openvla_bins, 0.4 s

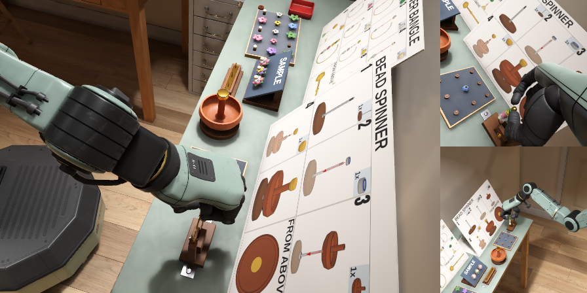R -23 95 546, -8 60 80, 98 -8 16, 4, tips 20 40 128, 27 72 131, 8 54 84, -13 50 75. Camera 598, 8 -60 -80

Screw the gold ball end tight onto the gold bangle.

128 128 128 128 128 128 0 127 135 128 130 122 127 128 128 128 128 128 128
